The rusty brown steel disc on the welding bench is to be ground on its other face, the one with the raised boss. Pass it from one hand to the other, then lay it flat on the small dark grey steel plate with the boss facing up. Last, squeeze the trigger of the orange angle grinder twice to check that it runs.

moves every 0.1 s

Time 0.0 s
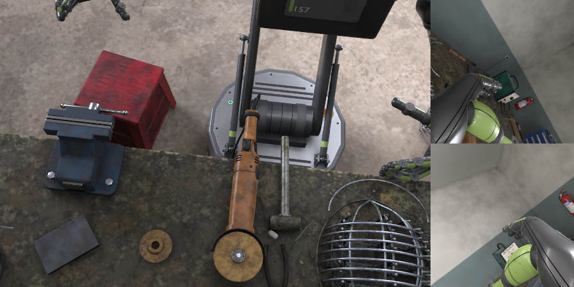C565 R444674405524495403412457480096t515488623i521606624m504606625r487607622l472604602e500737490 L577669336403489521522492597096t515512623i521394624m504394625r487393622l472396602e648735391

R500499499 L500500499
hold
R500500499 Li501500500r500511501l500502501
Li502500500m501500500r500542494l502524507
Lm502500500r502564467l506554496
Lr503552448l507562468
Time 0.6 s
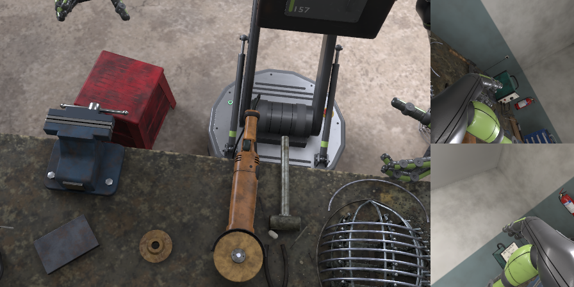C565 R444675405524495403412457481096t515488623i521606624m504606625r487607622l472604602e500737490 L577669336403489521522492597096t515512623i523395624m505394625r488436614l474422609e648736391

Li501500500r502525456l504538454
Ll502512462
Lr500500495l500500484
Lr500499495l501500495
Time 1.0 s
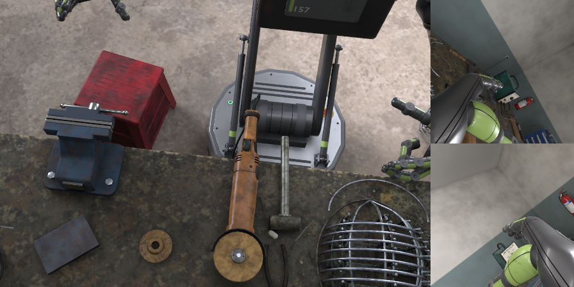C565 R444675405524495403412457481096t515488623i521606624m504606625r487607622l472604602e500737490 L577669336403489521522492597096t515512623i524395624m506394625r490461570l479461562e648736391

hold
Ri501500500r500489501l500498501
Ri502500500m501500500r500458494l502476507 Ll500500499
Rm502500500r502436467l506446496
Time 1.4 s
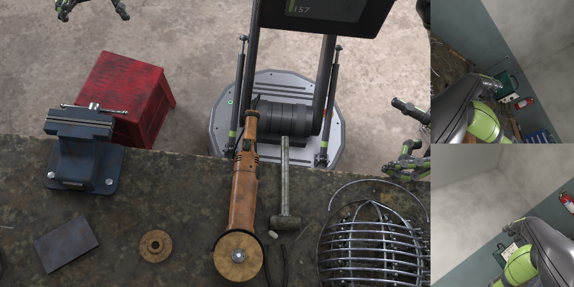C565 R444675405524495403412457481096t515488623i522605624m504606625r487591622l472598605e500737490 L577669336403489521522492597096t515512623i524395624m506394625r490460567l479461560e648736391

Rm502500500r503448447l507438468
Ri501500500r502476456l504462454
Rl502488462
Rl500500484
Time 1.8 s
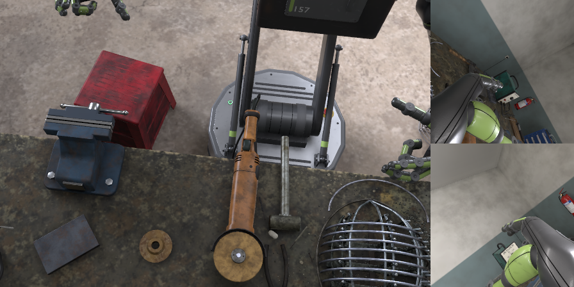C565 R444675405524495403412457481096t515488623i523605624m506606625r490540572l478538570e500737490 L577669336403489521522492597096t515512623i524395624m506394625r490460566l479461560e648736391

Rt500501500i500499500m500499500r500501495l501500494 Lt500499500i500501500m500501500
R503504489504499503500t500512501i500485501m500488500 L498498501497501496500t500488501i500515501m500512500
R507510473510498508500i500485501 L494497503492501491500i500515501
R509514463514497511500t500514501i500487500m500488500r500500499 L491495505489502487500t500486501i500513500m500512500
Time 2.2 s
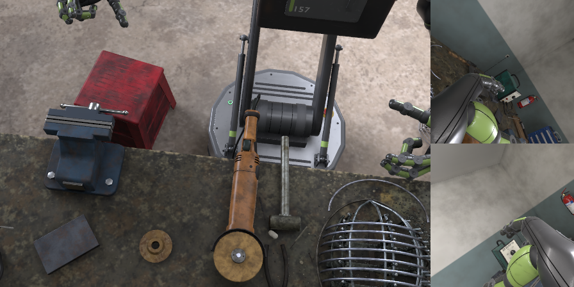C565 R445677400526502403415454476083t515497624i524593626m506597625r490541566l479539559e497736491 L576669337403496522522496597083t515503624i524407626m506403625r490460566l479461560e650733389

R510516461515497512500t500510500i500496500m500489500 L490495506488502486500t500490500i500504500m500511500
R510517461515497512500t500506500i500496500m500495500 L491495506487502485500t500494500i500504500m500505500
R510516461515497512500t500504500m500495500 L491496506487502485500t500496500m500505500
R510516460515497512500t500506500i500496500r500500499 L491495506488503486500t500494500i500504500m500501500r500500499
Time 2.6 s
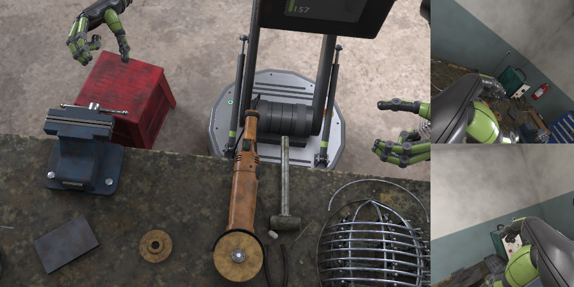C565 R450685383528528408425446461066t515506624i524587625m506588625r490540566l479539559e481731491 L572668340405522523526510596066t515494624i524413625m506412625r490460566l479461560e653725381

R510516461515497512500t501516499i500492500m500493499r500500497l500501498 L490495506488503486500t501485499i500508500m500506499r500500497l500499498
R511516461515497512500t500506500i500497500m500497500r500500499l500501500 L490495506488502486500t500494500i500503500m500503500r500500499l500499500
R511515461515497512500t500496500i500502500m500501500r500500501l500500501 L490495506488502486500t500504500i500498500m501500500r500500501l500500501
R511515460515497512500 L491496507488502486500e497480483
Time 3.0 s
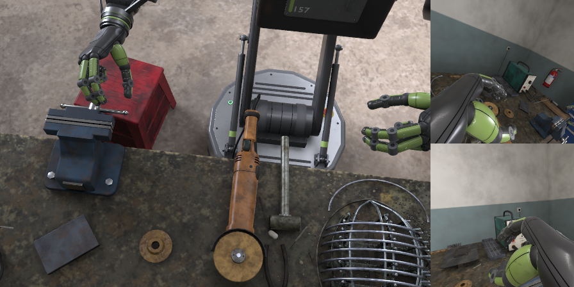C565 R454693366525552418438444445054t515514624i524583625m506584625r490540565l479539559e464728480 L567667343413545521533521592055t515486624i524417625m506416625r490460565l478461559e654716374

R511516461515497512500t500493500r500500501 L491496507487502486500
R511516461515497512500 L490495508487503486500
R512516460515497512500 L490495508488502486500
R512516461514497512500 L490497508488502487500
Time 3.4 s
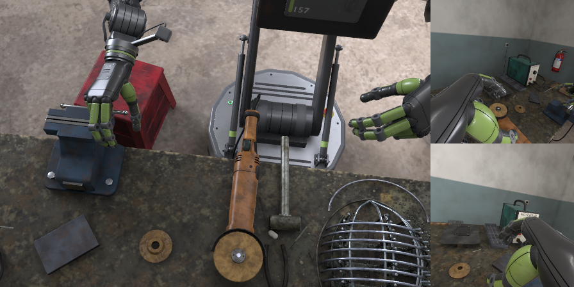C565 R458702349518572433450448430063t515508624i524586625m506586625r490540566l479539560e446719463 L563666346426566512541530586063t515492624i524414625m507414625r490460566l478461560e652706367

R512517463513497511500 L491497508489502487500
R511517465512497510500 L491497508490502488500
R509518468511498509500e486475457 L491497507490502489500
R509518470510498509500e502504455 L491498508490502489500
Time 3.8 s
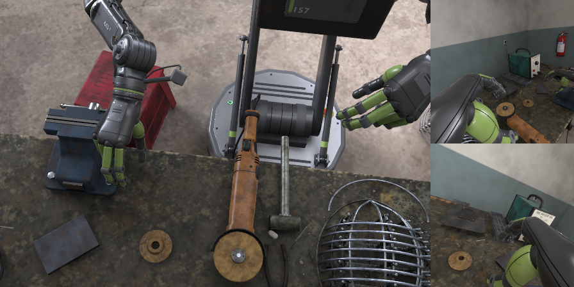C565 R462711335508585449460456420064t515508624i524586625m506586625r490540566l479539560e435705444 L559666349439579503549535579063t515492624i524414625m507414625r490460566l478461560e649697361

R512521469510497508500e513522453 L491499509489502488500
R514523468510497507500 L490500510488502486500
R513524469509497507500 L489501510487502486500
R513524470508497507500 L488503511487503486500
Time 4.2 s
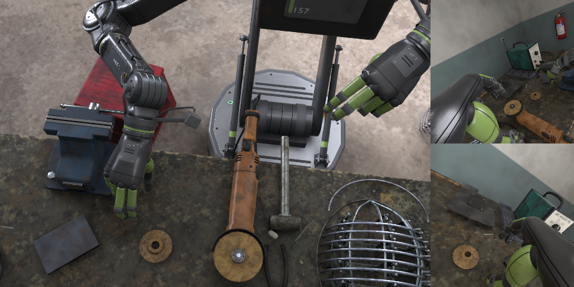C565 R465721321499593462467464413064t515508624i524586625m506586625r490540566l479539560e442713425 L555667352456589489559538571063t515492624i524414625m507414625r490460566l478461560e644687356

R512525471507497507500 L487506512488503486500
R511524472507497507500 L487507512488502487500
R508516482505498505500 L492504509492501491500
R505505493 L498501504
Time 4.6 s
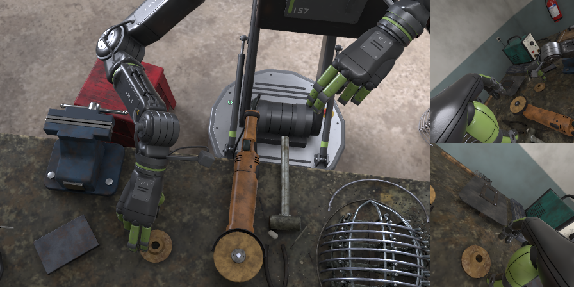C565 R468732310492596472473471408064t515508624i524586625m506586625r490540566l479539560e449717412 L551670355472593475568537563063t515492624i524414625m507414625r490460566l478461560e637678353

hold
hold
hold
hold
R500498501 L501499501
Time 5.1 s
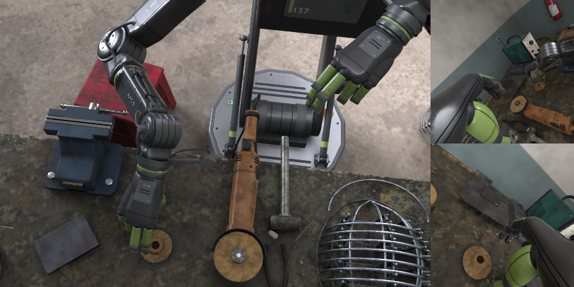C565 R469732310492596472473471408064t515508624i524586625m506586625r490540566l479539560e450717412 L551670355473593475568537563063t515492624i524414625m507414625r490460566l478461560e637678353

R500497502
L502498502
hold
hold
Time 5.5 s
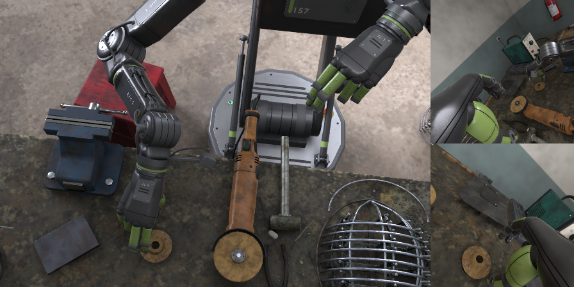C565 R469731310492596472473471408064t515508624i524586625m506586625r490540566l479539560e449717412 L551670356473593475568537563063t515492624i524414625m507414625r490460566l478461560e637678353

hold
R504507498508500498500
R507515495515500496500
R507519493518500495500
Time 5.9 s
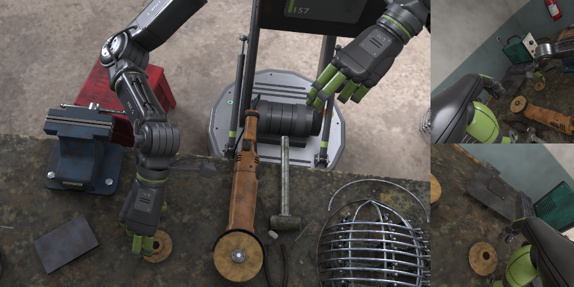C565 R470736309496599486472485405064t515508624i524586625m506586625r490540566l479539560e452716408 L551670356473593475568537563063t515492624i524414625m507414625r490460566l478461560e637678353

R507519494517500495500
R505516497511500497500
R503514500504500499500
R503509506501500500500
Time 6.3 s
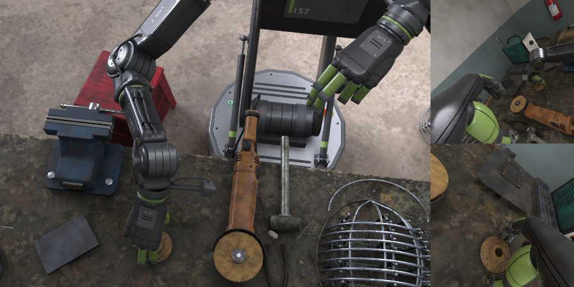C565 R472743308500600500472500404064t515508624i524586625m506586625r490540566l479539560e456716401 L551670355473593475568537563063t515492624i524414625m507414625r490460566l478461560e637678353

R504503513
R505499520
R507499526m500499500
R509499529
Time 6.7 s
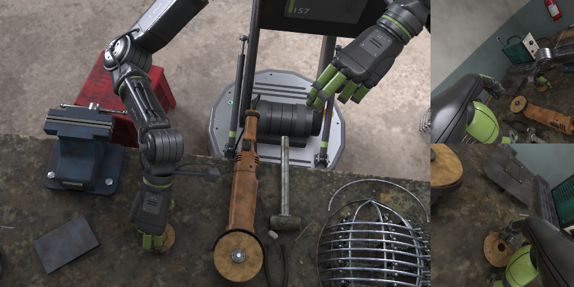C565 R474744317500600500472499404064t515507624i524586625m506587625r490540566l479539560e453718407 L551670356473593475568537563063t515492624i524414625m507414625r490460566l478461560e637678353

R509499529
R508499528
R508500528m501499500e490498518
R509500529 Le497502500
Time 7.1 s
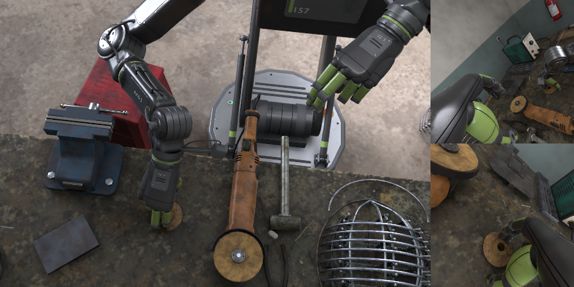C565 R478744329500600499472499404064t515507624i524586625m506587625r490540566l479539560e449718415 L551670356473593475568537563063t515492624i524414625m507414625r490460566l478461560e637678353

R509499529m501499500
R509499529
R508500528m500498500
R508500528i500499500
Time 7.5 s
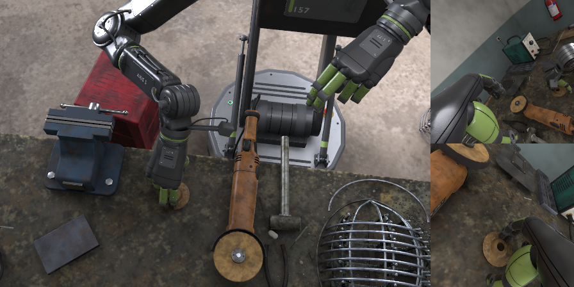C565 R481744341500600499472499404064t515507624i524587625m507586625r490540566l479539560e445717423 L551670356473593475568537563063t515492624i524414625m507414625r490460566l478461560e636679353

R509499529501501500500
R509499529m499499500
R508499528
R508500526
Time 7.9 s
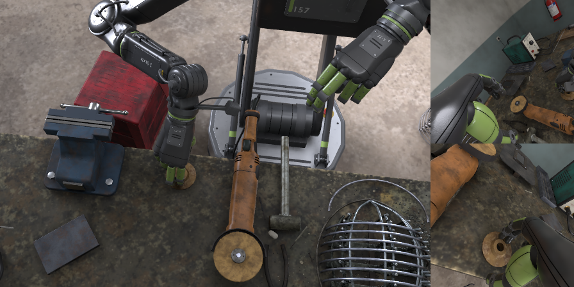C565 R485744353500600500471500404064t515507624i524586625m506585625r490540566l479539560e443716431 L551670356473593475568537563063t515492624i524414625m507414625r490460566l478461560e636679353

R507500524
R506499519
R505499514m500500501
R503499508
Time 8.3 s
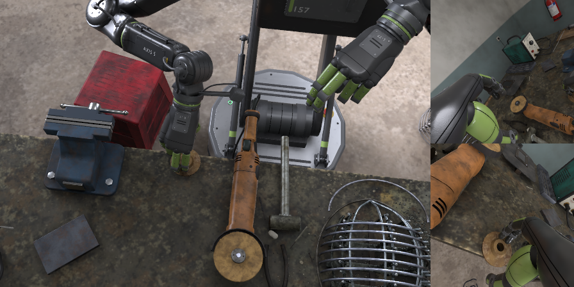C565 R487744360500600500471500404064t515507624i524586625m506585625r490540566l479539560e441714436 L551670356473593475568537563063t515492624i524414625m507414625r490460566l478461560e636679353

Ri500499500
Rm501500500
Rm501500499
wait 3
R502499500
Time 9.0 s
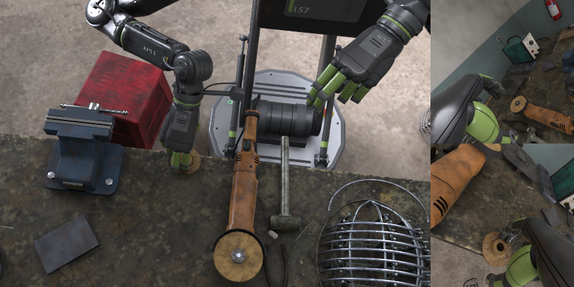C565 R487744361500600500471500404064t515507624i524586625m507586625r490540566l479539560e441714436 L551670356473593475568537563063t515492624i524414625m507414625r490460566l478461560e636679353

hold
hold
hold
R500487498t500489500i500512500m500512500
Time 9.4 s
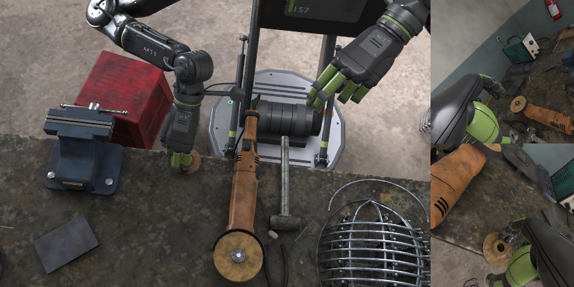C565 R487744361500600501471501404064t515507624i524586625m507586625r490540566l479539560e441714436 L551670356473593475568537563063t515492624i524414625m507414625r490460566l478461560e636679353

R498474494
R496463492500499499500
R493458492501498496500t500496500 L498502501
R486457490502497493500 L483513501
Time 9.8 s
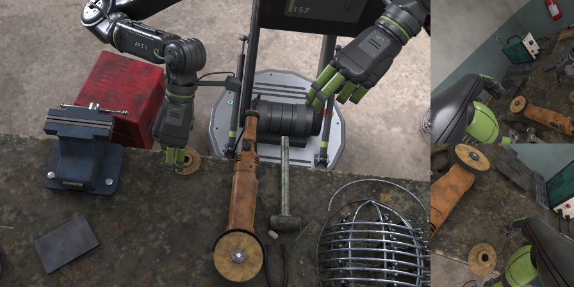C565 R485728357504600501473502404087t515496624i524597625m507598625r490540566l479539560e440711430 L550671356473593475568537563063t515492624i524414625m507414625r490460566l478461560e636679353

R479457487503495489500 L466525502
R475457485503494486500 L457531502
R474457485503493485500 L456531502
R474457485503493485500 L458532502e474504498
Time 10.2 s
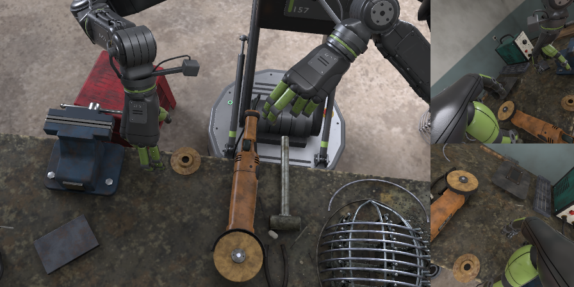C565 R474710351523597507483511402087t515495625i524598625m507598625r490540566l479539560e436702428 L531684356473593475568537563063t515492624i524414625m507414625r490460566l478461560e624684352

R475457485503493486500 L458531503e476493498
R475457485503493486500e501485477 L459530502e473496499
R475458484503493486500e500477478 L459530502
R474459484503494486500e500472478 L460529502
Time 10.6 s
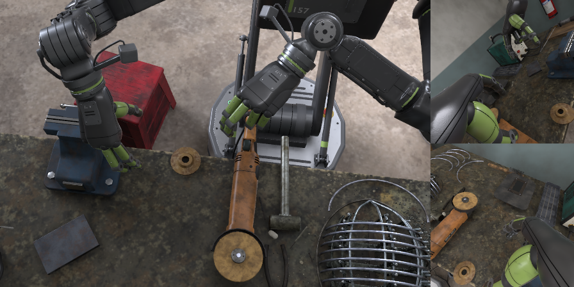C565 R463692344542589515497518402087t515496625i524598625m507598625r490540566l479539560e436695418 L513698357473593475569537563063t515492624i524414625m507414625r490460566l478461560e612684352

R474459484503494486500e501467477 L461527502
R475458485503494486500e504463475 L462524502e468498505
R476459486503494487500e507462474 L463520503e472485504
R485474492501497492500e506475484 L465517502e470480505
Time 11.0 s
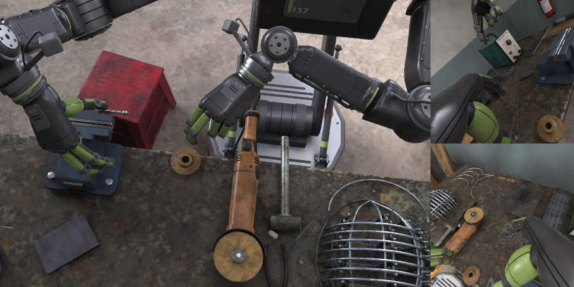C565 R453675338558578524510522403087t515496625i524598625m507598625r490540566l479539560e438680407 L496709358473593475569537563063t515492624i524414625m507414625r490460566l478461560e599684354

R496490498500499497500e502491495 L467515502e470481507
L480508501e481488505
L493501501e493495502
hold
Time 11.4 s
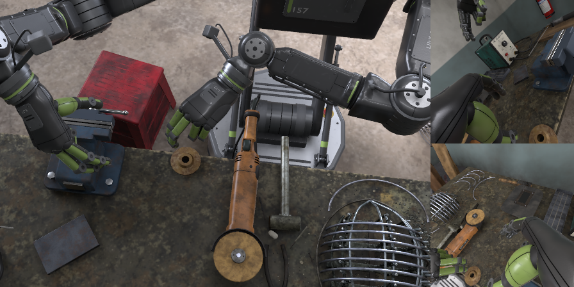C565 R452675338558578524510522403087t515496625i524598625m507598625r490540566l479539560e439678406 L488712358473593475568537563063t515492624i524414625m507414625r490460566l478461560e591679356

L502498500
hold
hold
R500501501 L501501501
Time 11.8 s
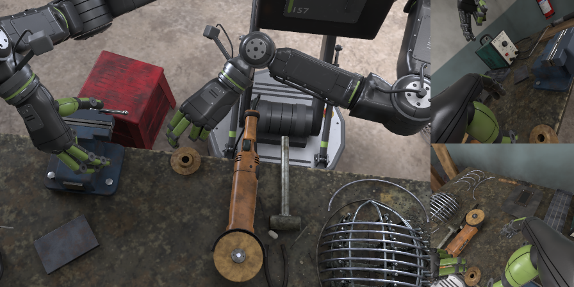C565 R452675337558578524510522403087t515496625i524598625m507598625r490540566l479539560e439678406 L489712358472593475568537563063t515492624i524414625m507414625r490460566l478461560e591679356

R501506501e500508500 L501507501e498508501
R501514501e500516500 L501514501e498516501
R501522501e499522501 L501521501e498522501
R501525501e499525502 L501525501e499524501
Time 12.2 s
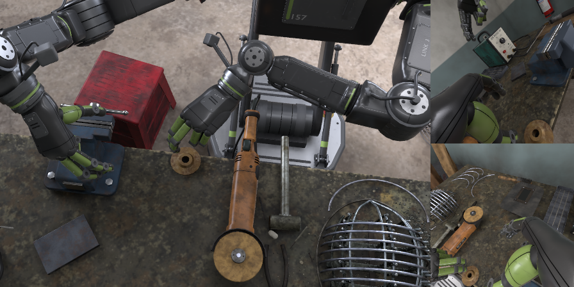C565 R452683337558578524510522403087t515496625i524598625m507598625r490540566l479539560e438683406 L489720358473593475568537563063t515492624i524414625m507414625r490460566l478461560e591685356

R502522501e500523501 L501523501e498522500
R502520501e500522500 L501520500e499521500
R501520501e500522500 L501520500e499522500
R501521501e500522500 L501521501e498522500
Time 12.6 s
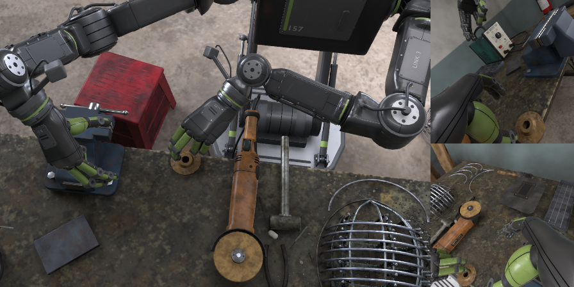C565 R452693337558578524510522403087t515496625i524598625m507598625r490540566l479539560e438694406 L489730358472593475568537563063t515492624i524414625m507414625r490460566l478461560e591695356

R501517501e501521499 L501518501e498521500
R501511501e501516498 L501512501e498516501
Le500508500
R502499501
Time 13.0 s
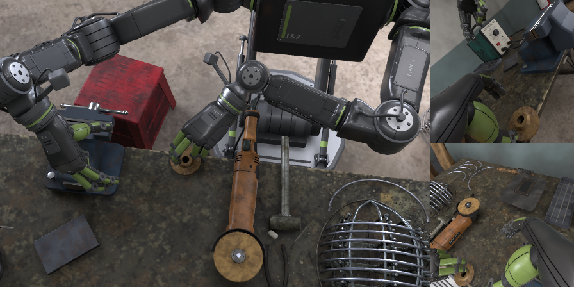C565 R452697337558578524510522403087t515496625i524598625m507598625r490540566l479539560e439700406 L489734358472593475568537563063t515492624i524414625m507414625r490460566l478461560e591701356

hold
hold
hold
L501512503501500499500
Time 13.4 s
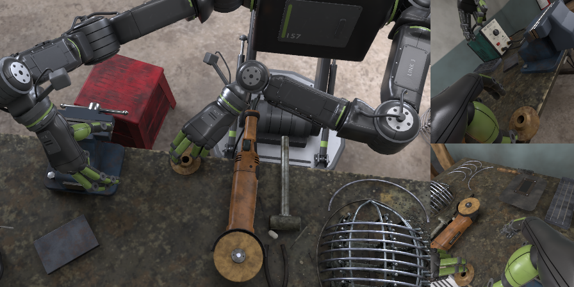C565 R452697337558578524510522403087t515496625i524598625m507598625r490540566l479539560e439700406 L489735358473593475568537563063t515492624i524414625m507414625r490460566l478461560e591701356

L501524506501500498500
L501527506501500498500
L501524505501500499500
L501519503
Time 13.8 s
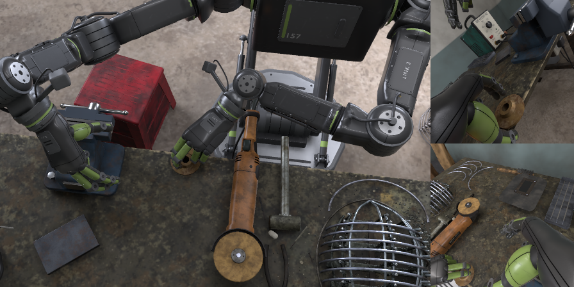C565 R452697337558578524510522403087t515496625i524598625m507598625r490540566l479539560e439700406 L489745360475594476569534563063t515492624i524414625m507414625r490460566l478461560e590706356

L503513503499500501500
L507508506496500504500e504515501
L510505509493500507500e505505499
L507503506495500506500e503495498
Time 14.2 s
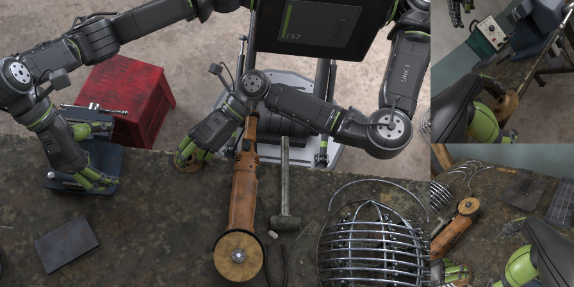C565 R452697337558578524510522403087t515496625i524598625m507598625r490540566l479539560e439700406 L491750362470591471567542561064t515492624i524413625m507413625r490460566l478461560e592710356

L503500503m499501500
hold
hold
L500499500t500495500i500506500
L499498499i500502500m500502500
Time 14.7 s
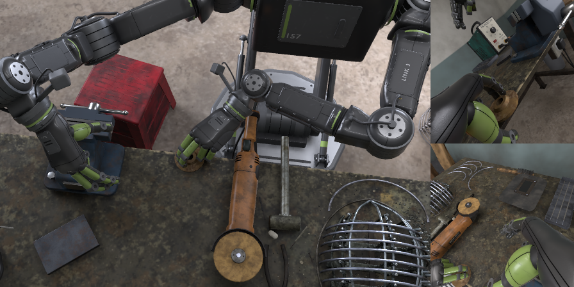C565 R452697337558578524510522403087t515496625i524598625m507598625r490540566l479539560e439700406 L491750362468590470566544561063t515491624i524415625m506413625r490460566l478461560e592709356

L499498499t501481499i499509500m500509499r500499498l501500498
L499498499t502466492i499517498m500518496r500500497l501500497e499504501
L499498499t504455484i498525495m500525493r500500497e499505501
L499498498t503465486m500521494r500500497l501500497e499504501
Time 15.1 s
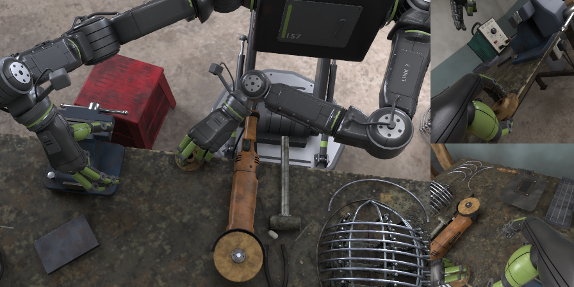C565 R452697337558578524510522403087t515496625i524598625m507598625r490540566l479539560e439700406 L490749362467590470566545561029t517466621i523423625m506422624r490460564l479461557e592709356

L500500499500500499500t501479492i498521495m500521495r500500497
L500502496t497493499i499512498m500511499r500500497l501499498
Lt497503503i500508500m500507501r500500497l500500498
Lt497509504i501502501m500501502l500500498
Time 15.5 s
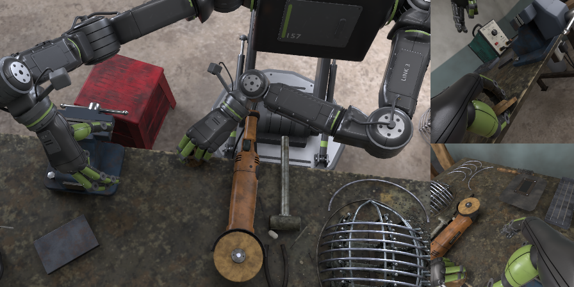C565 R452697338558578524510522403087t515496625i524598625m507598625r490540566l479539560e439700406 L489747361467589470566545560010t517458619i522434623m506434622r490460560l479460555e592709356

Lt497511503i501499501m500499501r500499497l500500498
Lt498512504i500498501m500498501l500499498
Li500501500m500499500
L502502500t498507503i499505499m500502500r500498499l500499499e499504501
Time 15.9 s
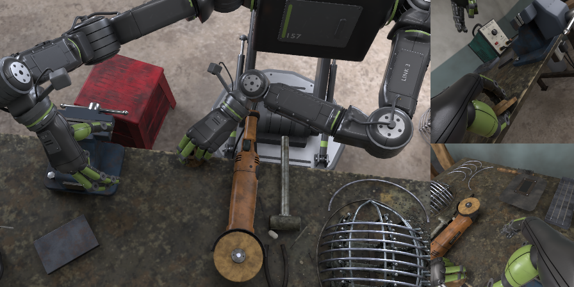C565 R452697338558578524510522403087t515496625i524598625m507598625r490540566l479539560e439700406 L489747361467589470566545560013t516460620i523432625m506432624r490459558l479460552e592709356

L501499500t499502501i499509498m500505498l500499499e500506501
L501497500t499501500e499508502
L501495500t499495499i499511498m500508498r499499499l500499499e501507501
L501493500t500492498i500507498
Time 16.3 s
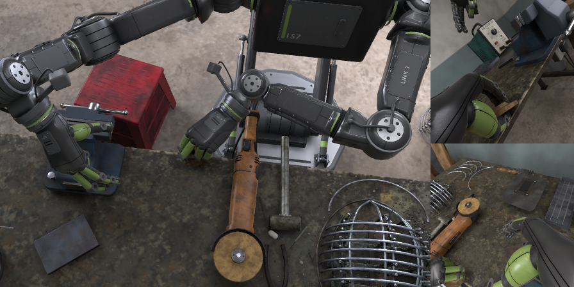C565 R452697337558578524510522403087t515496625i524598625m507598625r490540566l479539560e439700406 L489746361468590470566544561008t515461621i522439624m506438622r490457557l478458551e592712357

L501490500i500505499
L499484500t501490497i500505499
L498482499t501490497m500504499
L499487499t501489497i499506499m500505499
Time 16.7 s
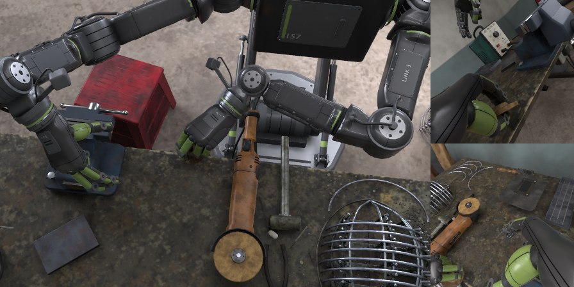C565 R452697337558578524510522403087t515496625i524598625m507598625r490540566l479539560e439700406 L488741360468590470566544561006t515460622i523440624m506439623r490457556l478458551e591709356

Li499507498
Lt501489496m499507498
Lt502488496i499508498
L501498501m499507498
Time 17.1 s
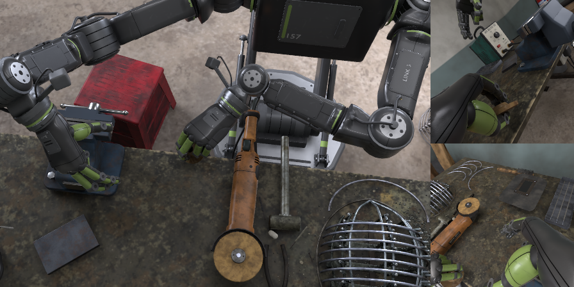C565 R452697337558578524510522403087t515496625i524598625m507598625r490540566l479539560e439700406 L488740360468590470566544561005t515461622i523441624m506440624r490457556l478458551e591709356

R501495501e500497500 L501495501t502487496e499498501
R501490501e500492500 L501489501e499493501
R502484501e500486500 L501483501t502485494i499508497m500507497e499485500
R502479501e500481500 L501479501e499480500
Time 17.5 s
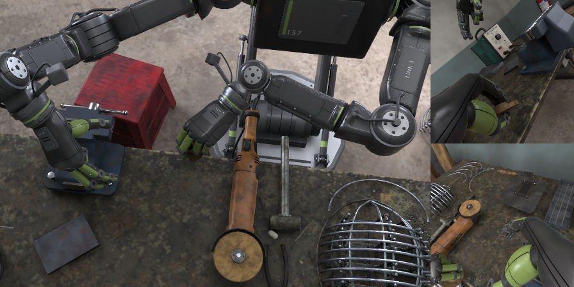C565 R452693337558578524510522403087t515496625i524598625m507598625r490540566l479539560e439696406 L488736360468590470566544561005t515460623i523441624m506441624r490457556l478458551e591706356

R501473501e501476499 L501474501e498476500
R501473501e501476498 L501472501e499476500
R501475501e501478499 L501474501e499477500
R501477501e500479500 L501476501e499478500
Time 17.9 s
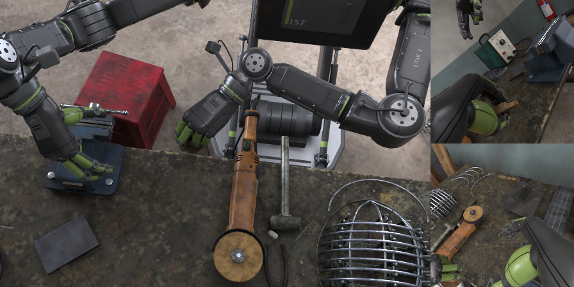C565 R452682337558578524510522403087t515496625i524598625m507598625r490540566l479539560e439686405 L488725360468590470566544561004t515460623i523441624m506441624r490457556l478458551e591695356

R501479501e500481500 L501479501e499480500
R501482501e499483501 L501482501e499483501
R501480501e500481501 L501479501e499481501
R501477502e500479501 L501477501e499478501
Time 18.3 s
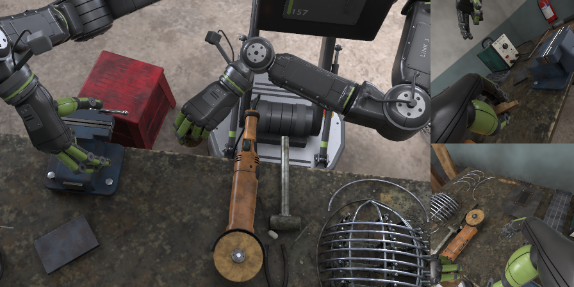C565 R452673337558578524510522403087t515496625i524598625m507598625r490540566l479539560e439678405 L488716360468590470566544561004t515460623i523441624m506441624r490457556l478458551e591687356

R502476502e500478500 L502475501e499477500
R502479501e500480500 L502478501e499480500
R501480501e500481500 L501480501e499481500
R501480501e500482500 L501481501t502485495m500508497e498482501
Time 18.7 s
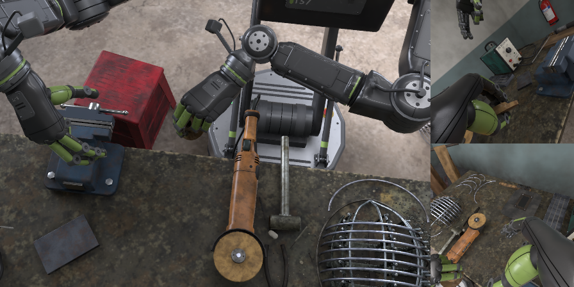C565 R452665337558578524510522403087t515496625i524598625m507598625r490540566l479539560e439669405 L488708360468590470566544561004t515460623i523441624m506441624r490457556l478458551e591678356

R501480501e500481500 L501480501e498481501
R502479501e500480500 L501478501e499480501
R502480502e499480501 L502479501e499480501
R502483502e499482503 L502482501e499481501
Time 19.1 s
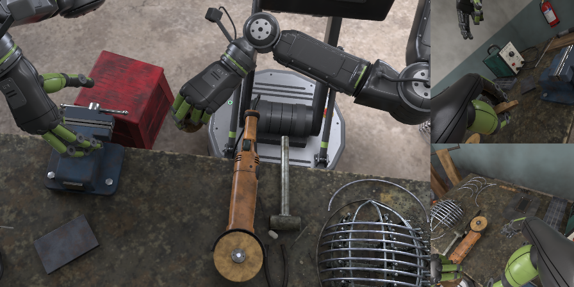C565 R452657337558578524510522403087t515496625i524598625m507598625r490540566l479539560e439660405 L488700360468590470566544561004t516461623i523441624m506441624r490457556l478458551e591670356

R501489501e499488502 L501489502e498487501
L501495501
R501498501 L501498501
Lt502484494m499508496
